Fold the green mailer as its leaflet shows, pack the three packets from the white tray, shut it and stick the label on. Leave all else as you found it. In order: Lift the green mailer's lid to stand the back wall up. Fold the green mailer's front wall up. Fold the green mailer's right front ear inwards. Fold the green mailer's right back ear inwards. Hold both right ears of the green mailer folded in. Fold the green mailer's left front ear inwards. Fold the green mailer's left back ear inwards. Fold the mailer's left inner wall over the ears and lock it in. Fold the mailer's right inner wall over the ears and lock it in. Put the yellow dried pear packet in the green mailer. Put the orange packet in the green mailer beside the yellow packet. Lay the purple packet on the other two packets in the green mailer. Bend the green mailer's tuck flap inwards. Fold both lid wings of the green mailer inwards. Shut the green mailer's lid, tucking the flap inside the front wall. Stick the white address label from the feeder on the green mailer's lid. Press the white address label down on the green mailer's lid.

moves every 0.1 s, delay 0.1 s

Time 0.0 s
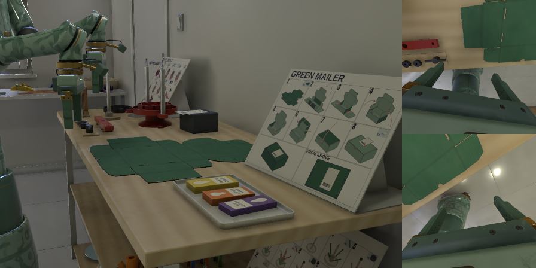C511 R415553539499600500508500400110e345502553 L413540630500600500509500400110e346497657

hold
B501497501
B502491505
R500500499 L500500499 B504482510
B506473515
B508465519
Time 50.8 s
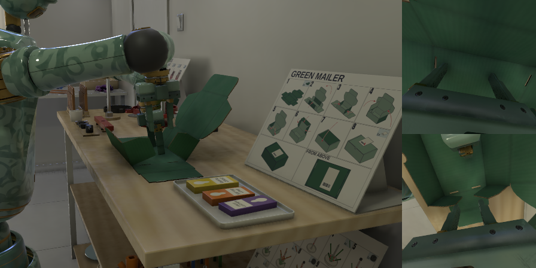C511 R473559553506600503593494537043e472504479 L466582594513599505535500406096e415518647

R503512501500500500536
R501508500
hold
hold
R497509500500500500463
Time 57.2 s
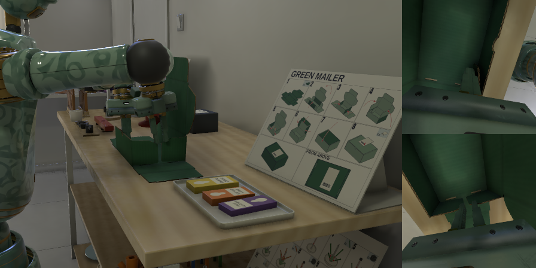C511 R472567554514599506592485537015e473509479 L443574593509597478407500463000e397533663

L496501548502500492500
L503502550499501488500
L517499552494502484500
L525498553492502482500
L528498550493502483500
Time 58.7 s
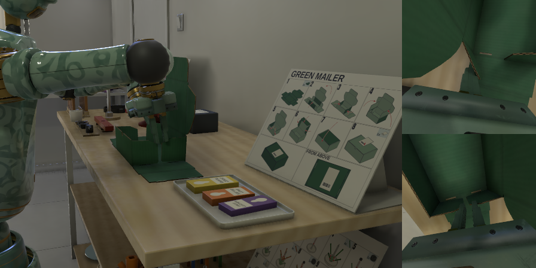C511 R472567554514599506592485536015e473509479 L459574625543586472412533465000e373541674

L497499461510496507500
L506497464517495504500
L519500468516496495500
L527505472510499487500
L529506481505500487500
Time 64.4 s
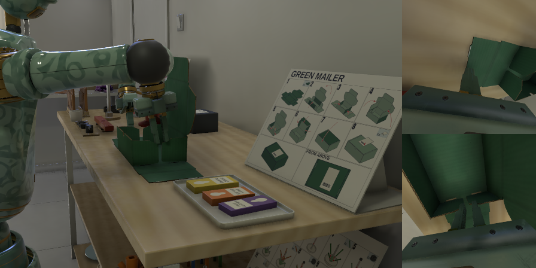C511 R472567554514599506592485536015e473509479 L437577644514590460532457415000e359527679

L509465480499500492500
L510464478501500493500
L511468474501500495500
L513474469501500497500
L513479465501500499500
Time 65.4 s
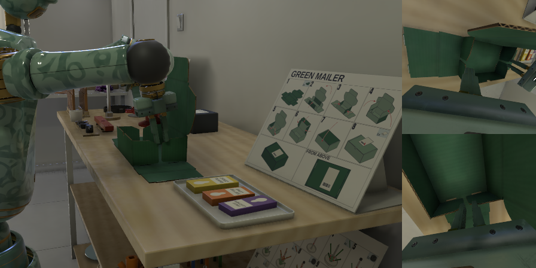C511 R472567554514599506592485536015e473509479 L449552614525588460527454415000e377520676

hold
R501500500500500500500
hold
hold
hold
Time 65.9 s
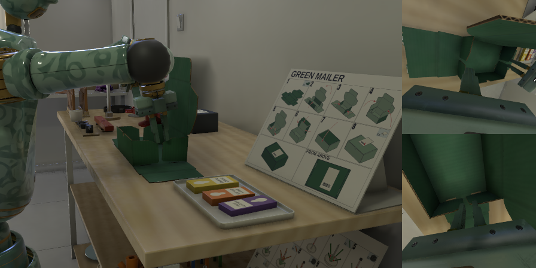C511 R473567554515599506592484536017e473509479 L449552614524588459527453416000e377520676

R500500500500500500500
hold
hold
hold
R500500500
hold
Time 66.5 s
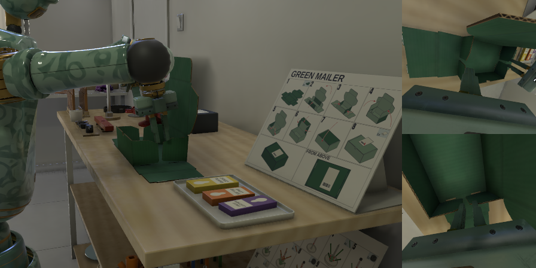C511 R473567554515599506592484536017e473509479 L449552614525588459527453416000e377520676

hold
hold
hold
R498505499500500501503 L491512523506499505500
R497510499499500502500 L483525545512499511500
R497512499 L480531554515499513500
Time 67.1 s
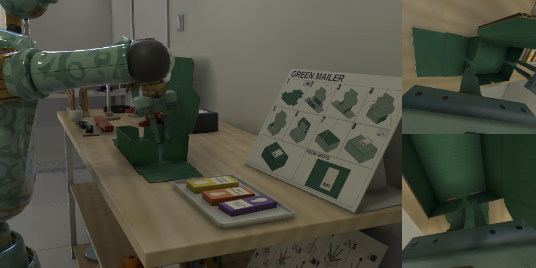C511 R473567554514599506592484536018e473509479 L447555621520591464530460413000e376520676

L482533553516500513500
R498511499 L483539551520500511500
L485542544522500509500
R498512499 L489538531517499506500
L494530517510500503500
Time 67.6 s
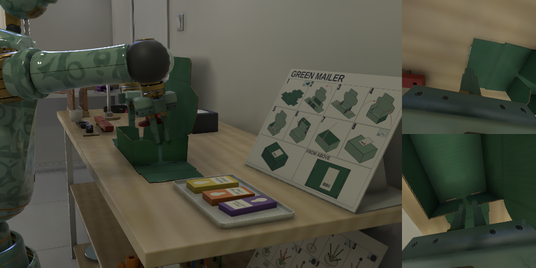C511 R473567554514599506592484536017e473509479 L437575646501600495535495407000e371521678

L498517507
hold
hold
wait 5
L501501499
L501503499500499501500
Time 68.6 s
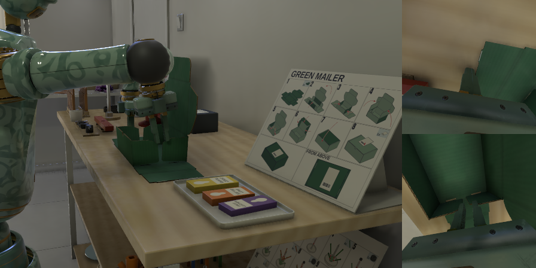C511 R472567555515599506592484536017e473509480 L436581649499600501535501406000e371524678

L501505499
L501505498
L501504496
L502504494
L503503491
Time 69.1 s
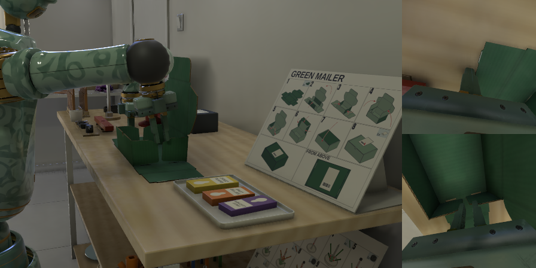C511 R472567555515599506592484536017e473509480 L436583649499600502536502407000e371525677

L503502489
L503502491
hold
hold
hold
L502498498
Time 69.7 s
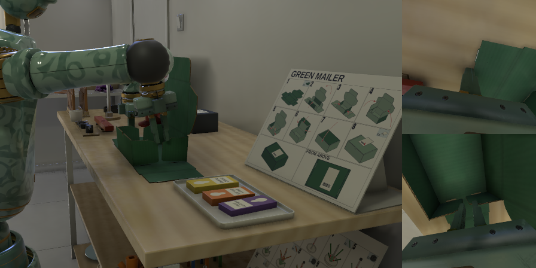C511 R472567555515599506592484537017e473509480 L436583647498600503536503407000e373524677

L502495496498500499500
L502490495496500498500
L502486494495500498500
L504484493495500498500
L504483491494500498500
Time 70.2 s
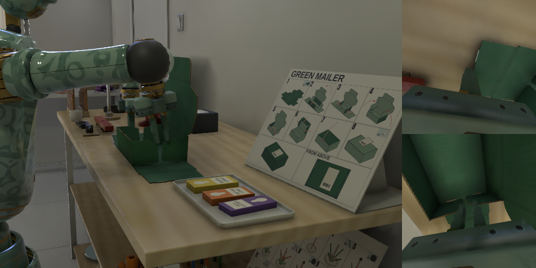C511 R472567555515599506592484536017e473509479 L437578646500600498536498407000e372523677

L505484489494500498500
L505485487494500498500
L506486486494500498500
L506488485495501498500
L505493489
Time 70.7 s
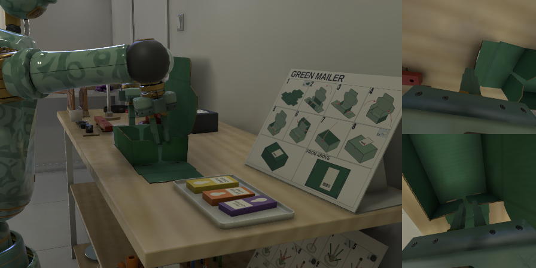C511 R472567555515599506592484536017e473509480 L438570642503599489536489407000e371520678

L503499493498500499500
hold
L502502497
L502502497497500500500
L502503496489501497500
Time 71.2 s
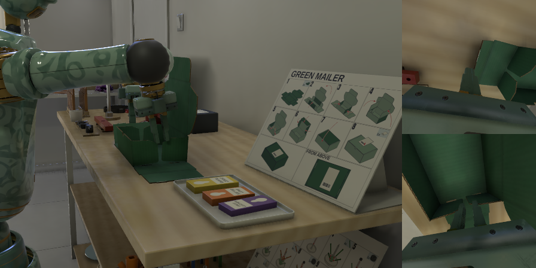C511 R472567555515599506592484536017e473509480 L439568640505599487536487408000e372520677

L502504496481501494500
L501504497478500492500
L502504496479500492500
L502506496484500495500
L503506496491500497500
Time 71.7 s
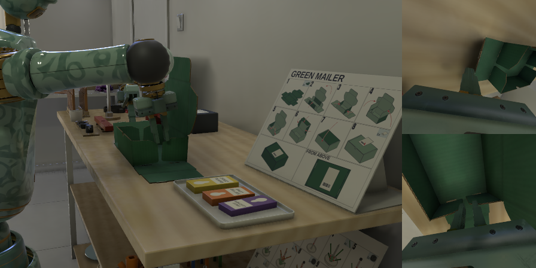C511 R472567555515599506592484536017e473509479 L440570639516589457531454417000e362525679

L502504497496499498500
hold
hold
hold
L503484492502500497500
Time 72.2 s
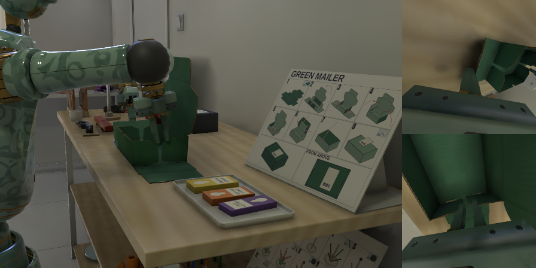C511 R472567555514599506592484537017e473509480 L440572638518586452530448420000e360527679

L505469485504500493500
L507465478504500493500
L510469474502500496500
L512476468501500499500
L513481464501500500500
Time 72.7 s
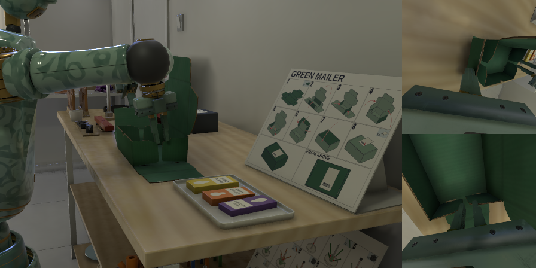C511 R472567555515599506592484537017e473509479 L443559629525586456526450417000e363523679

L514486462502500501500
L513491464502500501500
L509496477
hold
R499512497499500502500 L501500499500500500500
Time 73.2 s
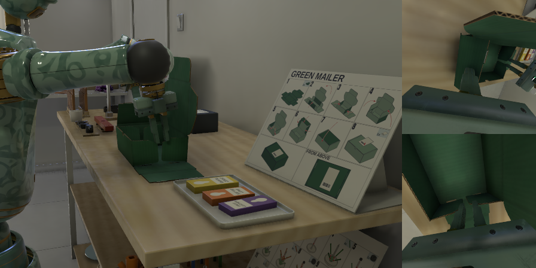C511 R472567555514599506592484537017e473509480 L449552612525588459527453416000e378520675

hold
hold
L505512492506500500540
L510524484512499499540
L514529482517498498540
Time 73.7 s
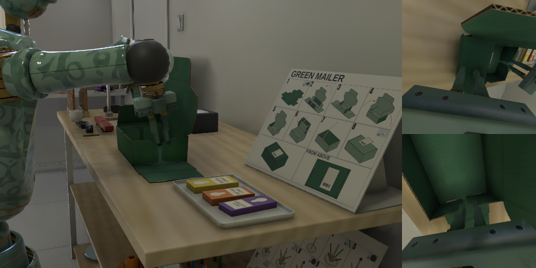C511 R472567555515599506592484537017e473510479 L450553611525589462527456415018e380520674

R499511498 L515529487520497496520
L516531495523495492500
R499509499 L517532504524494488500
R500507500 L514531510522494487500
R500504500 L510528512519494487500
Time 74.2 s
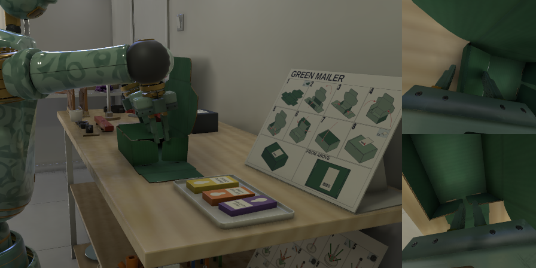C511 R472567555514599506592485537018e473509479 L459570607538592503532490406060e396520666

R500504500 L504517508511496492500
L501506502504499497500
hold
hold
R499505500499500502497 L500501501500500500460
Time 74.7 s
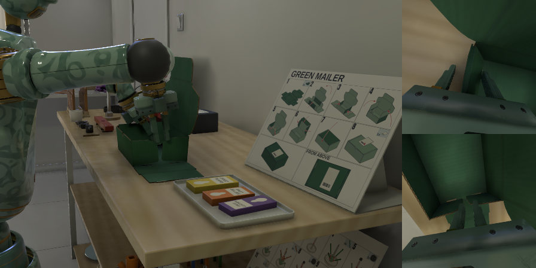C511 R472567555513599506592486537019e473509480 L460576610546587517535500407060e400523663

R499505500499500504500 L501501501500500500460
R499505500498500504500 L501501501500500500466
R499505500498500504500 L501501501
L500501500
R499505499
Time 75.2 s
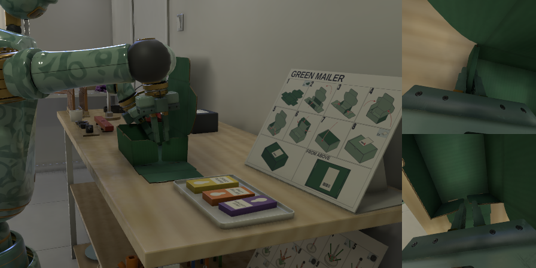C511 R472567555509600504592490537015e473509481 L460577610546587517536500407011e400523663

L500501499500500500497
hold
hold
hold
hold
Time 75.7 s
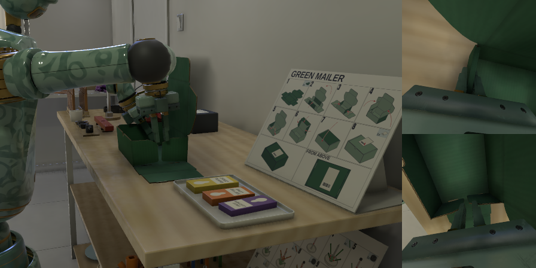C511 R472567555508600504592491537016e473509481 L460577610546587517536500407010e399523663

hold
hold
L500504498
L500508498
L501511498
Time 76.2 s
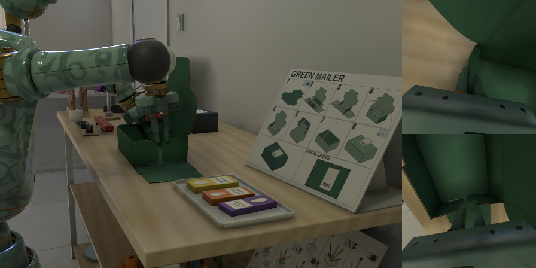C511 R472567555509600504592491537016e473509481 L460577610547587518536500407009e399523663

L501514498
L501514498
L500515498
L500515498
hold
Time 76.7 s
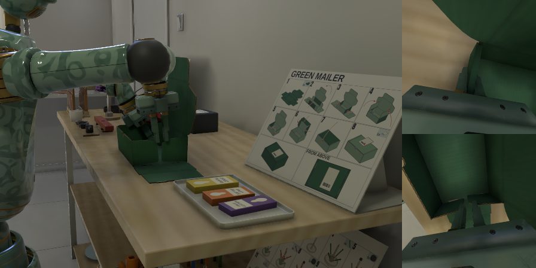C511 R472567555509600504592491537015e473509481 L460579610546587518536500407009e400525663

hold
L501511498500501499500
R500502499
R501492496500501502500 L501510498
R501482492501504504500 L501508498
R504479483502513507500 L501507498
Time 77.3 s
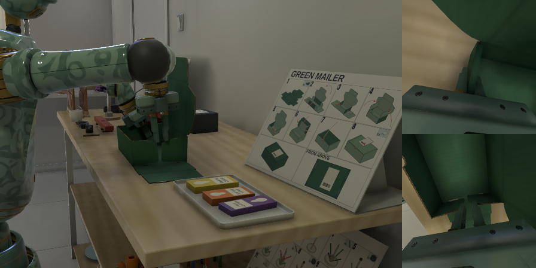C511 R472567555508600503593492537015e473508480 L460580610545587518536500407009e400525663

R507486474503522510500 L501506498
R509496469504532509500 L501504498
R510504469504540507500 L501503499
R510508469503544506500 L501501499
R510508472502542506500 L501500500
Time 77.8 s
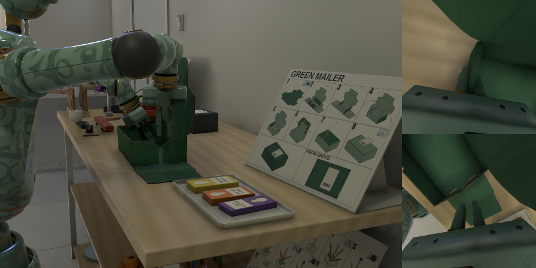C511 R476561541496599509599505490016e469505464 L460580610545588517535500406009e400525663

R506505482501526504500
R502501494
R500500500500501500500
hold
hold
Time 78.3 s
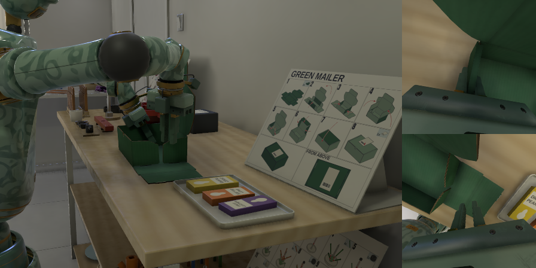C511 R479563533495599513587511452016e465506455 L460579610545587517535500406009e400525663

R506509481503518505484 L499493503
R512517462506536511500 L498486506
R514521452507543513500 L498481506
R513522456507541513500 L498482506
R508525474509527510500 L498489504
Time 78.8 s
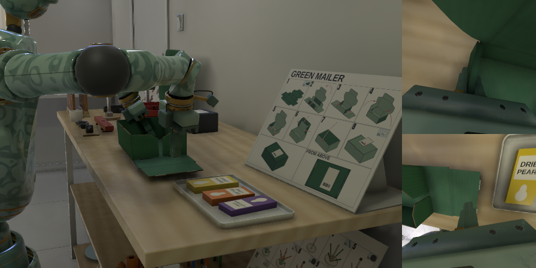C511 R484570518489596525550527418000e458511442 L460573612546587517535500406009e398522664

R503527492510512507500 L499495502
R498521506508503504500 L500498501
R495511513505501502500 L500500501
R494497515504500500500 L499505500
R494487514504500501500 L499511500
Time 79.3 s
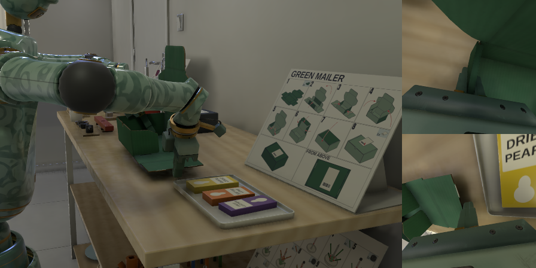C511 R485580517485591540531542415000e453518436 L460572613546587518535500406009e397520665

R495480513505500502500 L499516498
R495476514506499501500 L499518496
R494471518506499497500 L500513497
R493468523505500494500 L500506498
R491468527503500494500e506487507 L499503499
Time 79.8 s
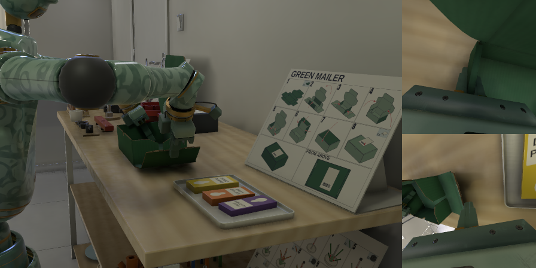C511 R482567525486587548533549419000e453516436 L460579613546587518536501407009e397525665

R490471531502500495500e511484514 L499503498
R488475535
R487479537500500499500
R487485538498500499500
R487490537498500499500
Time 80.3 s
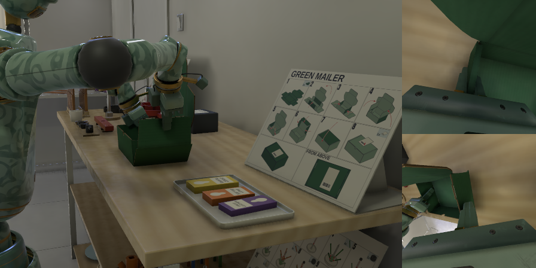C511 R476554542492587549535548420000e459509444 L459579613545588517535500407009e397525665

R491495524
R496498508500500500500
hold
hold
hold
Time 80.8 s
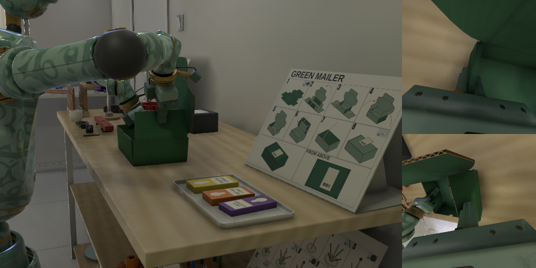C511 R473552550492588547536547419000e464505453 L459579613545588517535500406009e397525665

hold
R499500500
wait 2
R498512509496501496540
R497524518491501492540
R498528522488502488540
R502528520486503484520
R509528514487505479500
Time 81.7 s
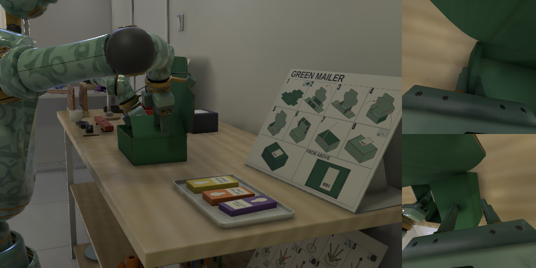C511 R472560556503593538538534414055e468503463 L459579613545588517535500406009e397525665

R515530507490506476500
R516530500492506476500
R514527496493506478500 L500501499
R508517497496504486500
R503506499499501494500
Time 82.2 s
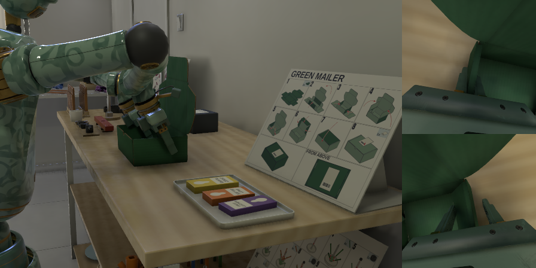C511 R478575560542589519536503407060e472501483 L459579613545588517536500407009e397525665

hold
hold
R500501499500500500460
R500502499500500500460
R500501499499500500466
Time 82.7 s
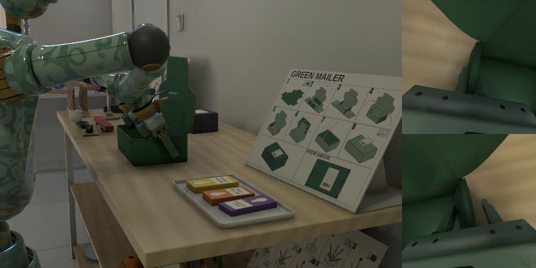C511 R479577559547586518535500406043e473502485 L459579613545588517535500406009e397525665

hold
hold
hold
hold
R500502501499500500497
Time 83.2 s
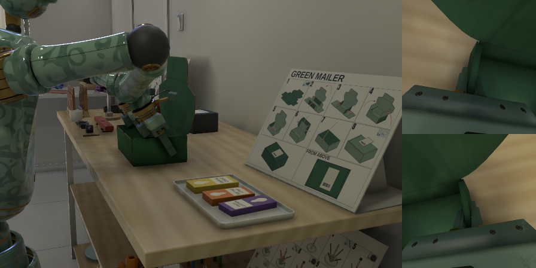C511 R479577559547586518535500406011e473502485 L459579613545588517535500406009e397525665

hold
hold
R500506501 L501503500
R499509501 L501504499
R499512501 L501505499
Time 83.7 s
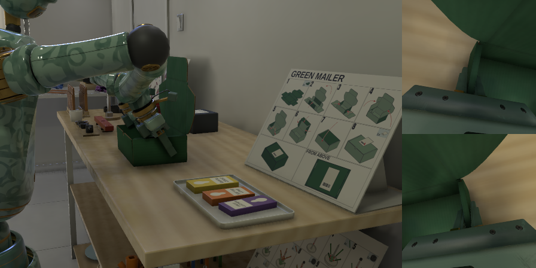C511 R479577559548586518536500407009e473502485 L459579613545588517535500407009e397525665

R499514501 L501507498
R500516501 L501508498
R500515501 L501509498
R500514501
hold
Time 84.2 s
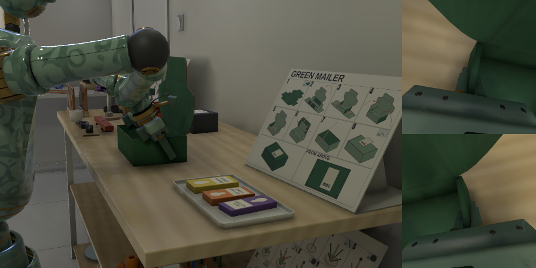C511 R479580559547586518535500406010e473504485 L459579613545587518536501407009e397525665

hold
hold
hold
R501507501501500499540e500501505 L501506498500500499526
R500503501501500499540e500498503 L501502498
